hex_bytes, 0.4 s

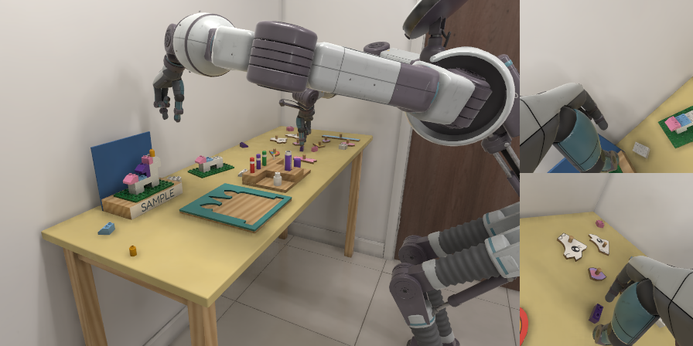R 196 408 1557, 0 100 -1, 28 1 96, 29, tips 22 24 154, 22 92 155, 9 55 93. L -293 206 1129, -1 100 0, 77 0 -64, 26, tips 21 -26 153, 22 -90 155, 9 -54 93. Base. Camera 461, 0 34 94, 100 1 0

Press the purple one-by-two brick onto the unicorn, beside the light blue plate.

8238318AC80080081CCCA7FF8397F98007CE7FA8008008008068037FC800800800C89800800800800800800800800800800800800
